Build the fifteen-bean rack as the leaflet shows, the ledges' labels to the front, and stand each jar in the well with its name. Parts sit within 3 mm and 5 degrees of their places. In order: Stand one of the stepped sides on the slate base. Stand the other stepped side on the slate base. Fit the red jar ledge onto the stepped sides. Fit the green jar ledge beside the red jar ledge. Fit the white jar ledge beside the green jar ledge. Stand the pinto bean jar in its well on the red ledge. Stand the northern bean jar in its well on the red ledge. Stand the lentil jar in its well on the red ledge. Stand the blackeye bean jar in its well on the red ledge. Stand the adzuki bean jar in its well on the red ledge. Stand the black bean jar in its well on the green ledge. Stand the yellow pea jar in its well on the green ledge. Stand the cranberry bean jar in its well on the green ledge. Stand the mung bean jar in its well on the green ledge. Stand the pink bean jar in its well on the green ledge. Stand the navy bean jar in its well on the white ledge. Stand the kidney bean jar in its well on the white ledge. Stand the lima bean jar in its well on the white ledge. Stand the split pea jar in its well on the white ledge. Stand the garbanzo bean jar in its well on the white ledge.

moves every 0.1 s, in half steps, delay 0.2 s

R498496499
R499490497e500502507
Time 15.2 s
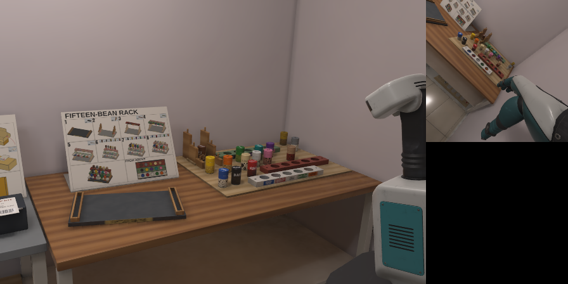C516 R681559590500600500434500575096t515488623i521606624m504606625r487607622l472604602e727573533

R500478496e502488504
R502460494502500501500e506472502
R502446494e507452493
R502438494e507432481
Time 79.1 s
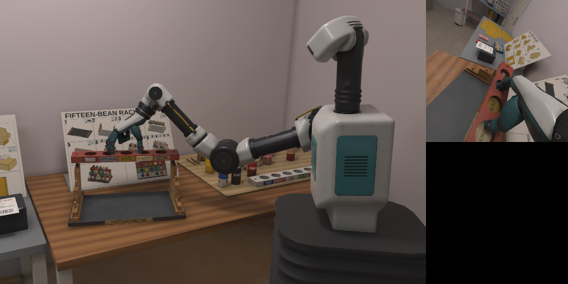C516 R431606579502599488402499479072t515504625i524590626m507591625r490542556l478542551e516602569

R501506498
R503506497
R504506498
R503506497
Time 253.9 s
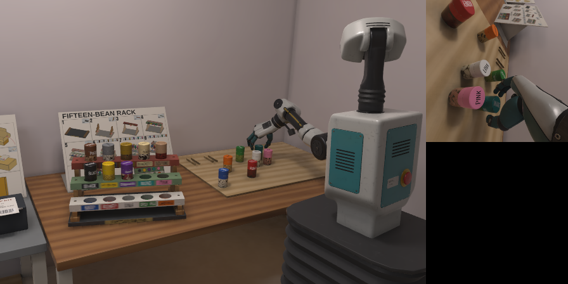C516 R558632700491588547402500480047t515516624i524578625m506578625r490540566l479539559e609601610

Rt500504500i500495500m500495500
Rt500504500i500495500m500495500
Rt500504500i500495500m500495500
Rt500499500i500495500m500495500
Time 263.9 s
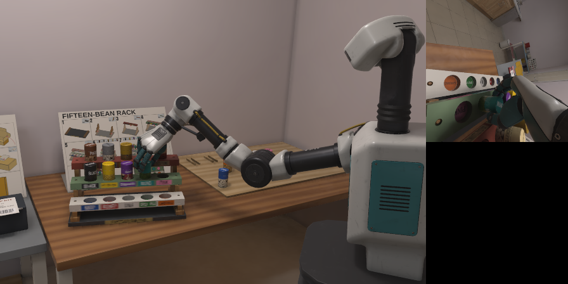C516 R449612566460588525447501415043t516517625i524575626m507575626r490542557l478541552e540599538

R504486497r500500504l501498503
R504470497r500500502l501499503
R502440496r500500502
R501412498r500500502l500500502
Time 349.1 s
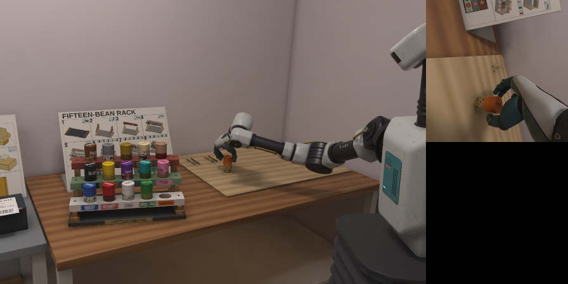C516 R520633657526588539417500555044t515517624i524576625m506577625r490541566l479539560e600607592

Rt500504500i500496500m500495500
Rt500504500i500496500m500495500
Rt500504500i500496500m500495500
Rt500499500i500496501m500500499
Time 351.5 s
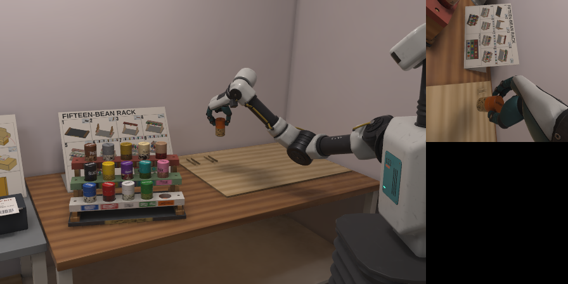C516 R508590633510588546402500521031t515523624i524569625m505569625r490543556l478542551e583599589

R457496407499460501500
R458496407497460500500
R456496406499458499500
R455496407500458500500
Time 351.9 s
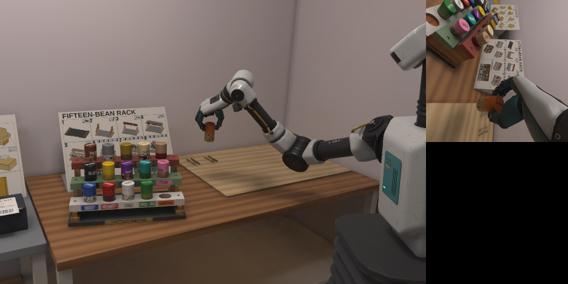C516 R498590614497588547400500492031t515523624i524569625m505569625r490543556l478542551e577603583

R456496409500458500500
R457496407499460501500
R457494407499460501500
R456494409499458501500
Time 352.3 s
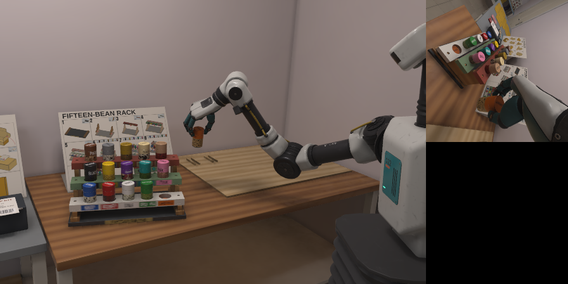C516 R488590595483588544407501464031t515523624i524569625m505569625r490543556l478542551e568605573

R456496409500458500500
R456496409500458500500
R456496409500458500500
R457496410499460501500
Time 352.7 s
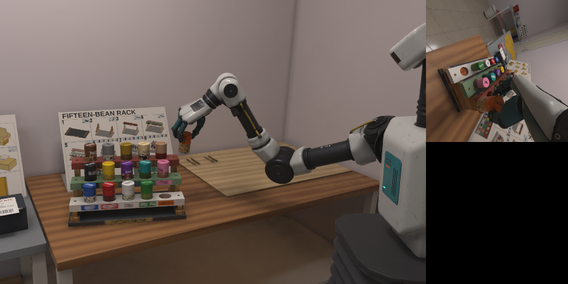C516 R478590577471588537422500438031t515523624i524569625m505569625r490543556l478542551e559605561

R457502413499462501500
R460516419499462501500t500517496r500501500
R470544437500472500500
R486580469500486500500
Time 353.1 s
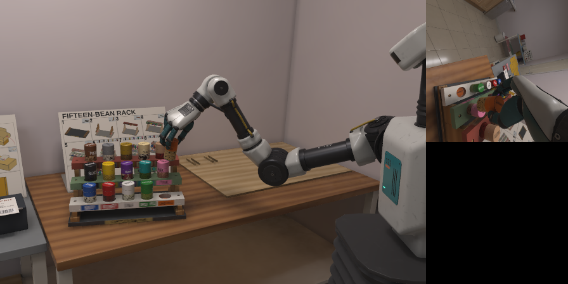C516 R469592559462589527442500419031t515523624i524569625m505569625r490543556l478542551e552602550

R499598490
R506592500
R504568499
R503544497
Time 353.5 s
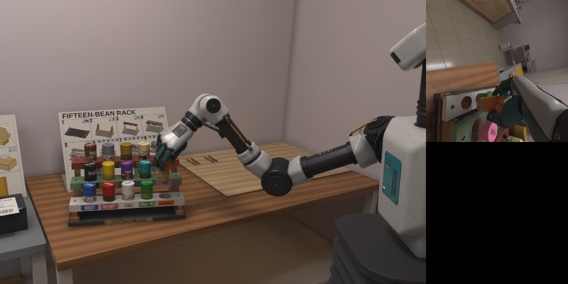C516 R467610555461589524447500415031t515523624i524569625m505569625r490543556l478542551e558612549

R501522496
R503508497
hold
hold
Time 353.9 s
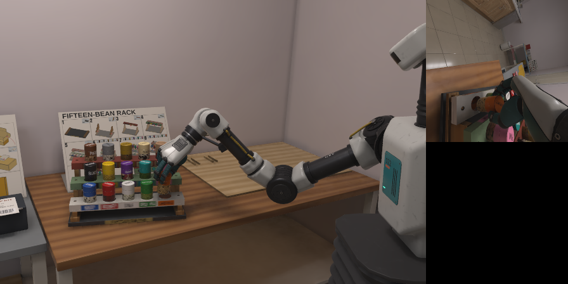C516 R467617555461589524447500415031t515523624i524569625m505569625r490543556l478542551e560616549

hold
R501494499499500499500
R501494499499500496500
R501496499499500496500
R503498497499498496500
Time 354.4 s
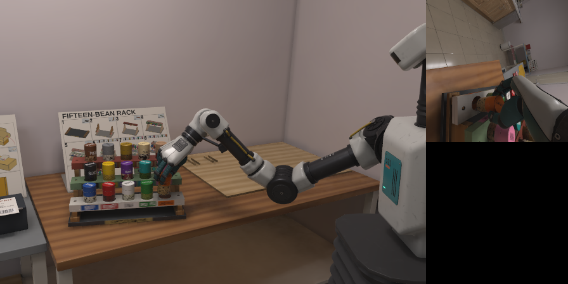C516 R467617555461589524447500415031t515523624i524569625m505569625r490543556l478542551e560615549

R503498497497498494500
R501496499497500494500
R501496499497500494500
R503496497497500494500
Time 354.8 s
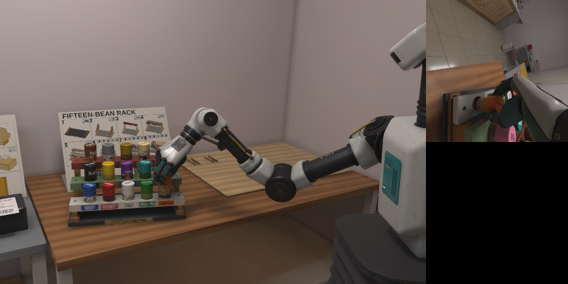C516 R467617555465591522448500415031t515523624i524569625m505569625r490543556l478542551e559614549

R503496497496500496500
R501496499496500496500
R501496499497500494500
R501496499497500494500
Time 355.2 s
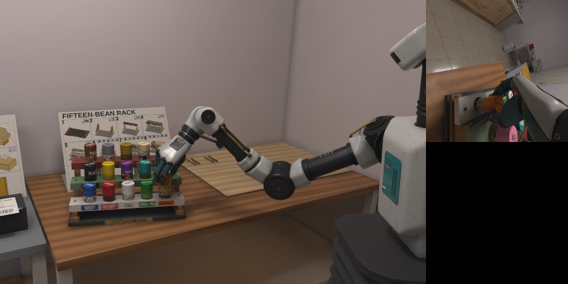C516 R467617555468593520447500415031t515523624i524569625m505569625r490543556l478542551e558612549

R503496497499500496500
R503496497499500496500
hold
hold
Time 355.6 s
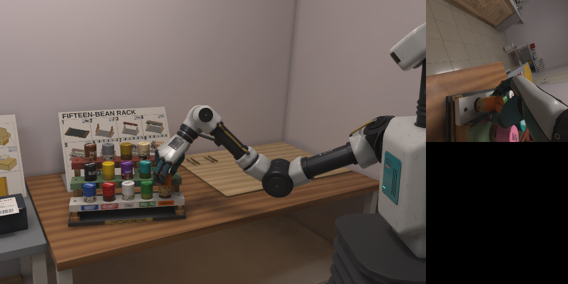C516 R467618555472594518448501415031t515523624i524569625m505569625r490543556l478542551e556610549

R501496499
R501500499500500500500
R503504497499500499500
R503506497
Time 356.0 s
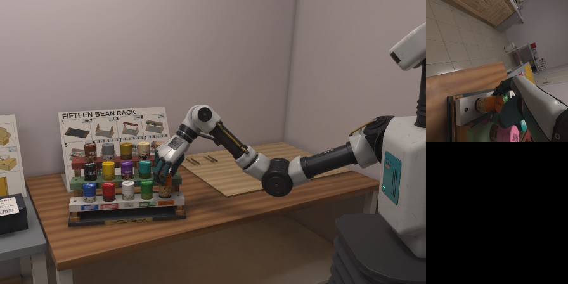C516 R467618555473594518448501415031t515523624i524569625m505569625r490543556l478542551e556610549

R503506497
R503506497
R503506497
R501506499
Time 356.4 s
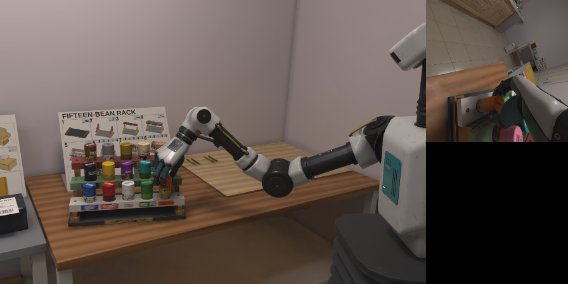C516 R467620555473595517448501415031t514523624i524569625m505569625r490543556l478542551e557611549

R501506499
R503506497
R503506497
R503504497
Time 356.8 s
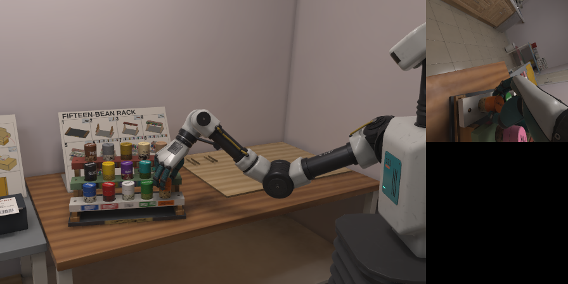C516 R467622555473595517448501415031t514523624i524569625m505569625r490543556l478542551e557612549

R501504499
hold
hold
Rt502513497i499493498m501494498
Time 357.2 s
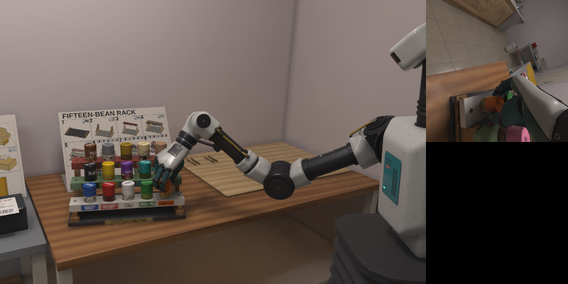C516 R467623555473595517448501415031t514523624i524569625m505569625r490543556l478542551e558612549

Rt501504499i500498499m500498499
Rt500499500i500501500m500501500
Rt500497500i500503500m499503500
R504500499t500495500i500505500m500505500
Rt500495500i500506500m500507500r500498503l500498504
Rt501497500m501504500r500499503l500499503
Rr500498506l501498506
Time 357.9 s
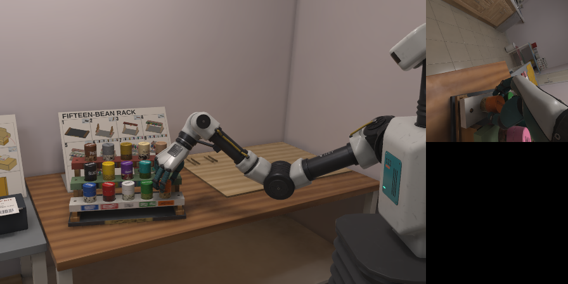C516 R467624555473595517448501415040t514519624i524573625m505574625r490543556l478542551e558612549

R503492497t501501500r500499503l501499503
R501476499l500500503
R506456497r500500502l500500502
R530442491
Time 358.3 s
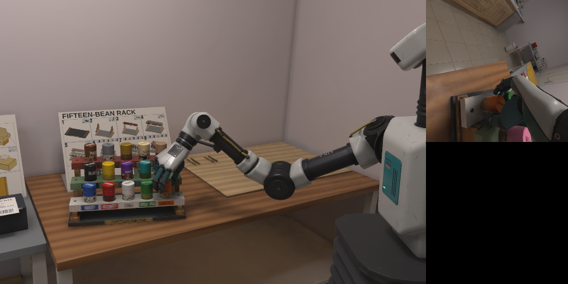C516 R467623555473595517448501415045t515517624i524577625m506577625r490541562l479539556e557612549

R561442485t500493500i500506500m500506500r500500502
R591462479t500482500i500518500m500518500r500500502l501500501
R611482476r500500502
R616496473l500500501
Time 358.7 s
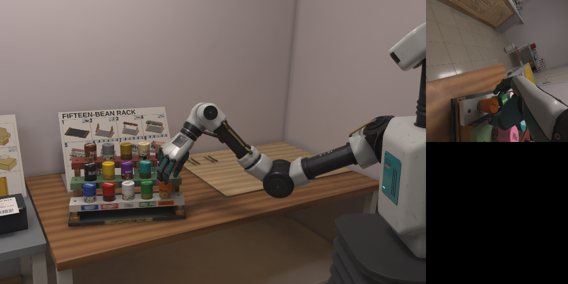C516 R475613553473595518448501415051t515514624i524580625m506580625r490541564l478539558e561615553

R612498475t500496500r500499501
R592500477
R570500483
R537498489
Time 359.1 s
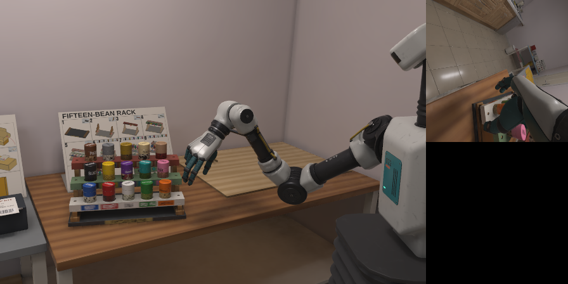C516 R498612549472594518447501415080t515500624i524594625m506594625r490540565l478539559e577623565

hold
hold
hold
R503496497
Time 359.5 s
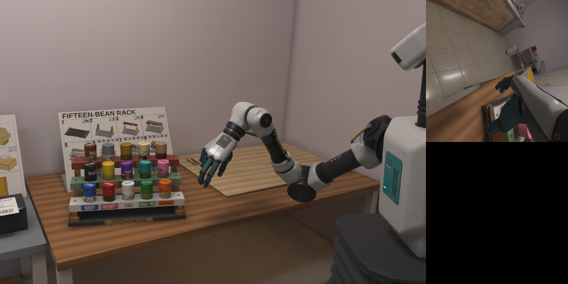C516 R504612547473595518447501415080t515499624i524594625m506594625r490540566l478539559e581623569

hold
hold
hold
hold
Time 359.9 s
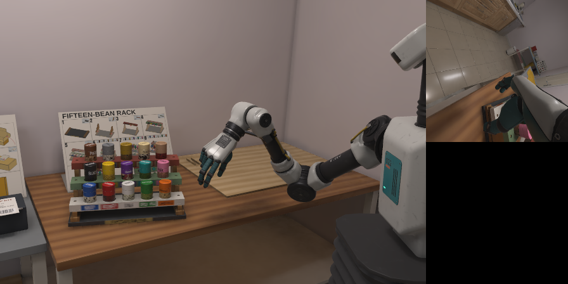C516 R504612547473595517448501415080t515499624i524594625m506594625r490540566l478539559e581623569

hold
hold
hold
hold
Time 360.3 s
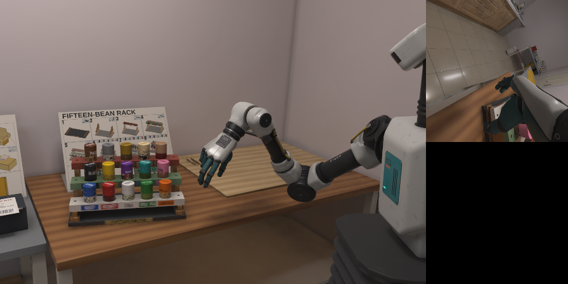C516 R504612547473595517448501415080t515499624i524594625m506594625r490540566l478539559e581623569

hold
hold
hold
hold
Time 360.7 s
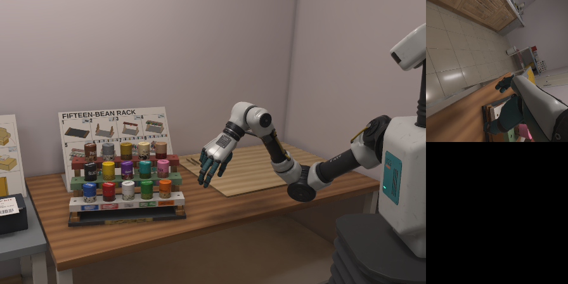C516 R504612547473595517448501415080t515499624i524594625m506594625r490540566l478539559e581623569

done
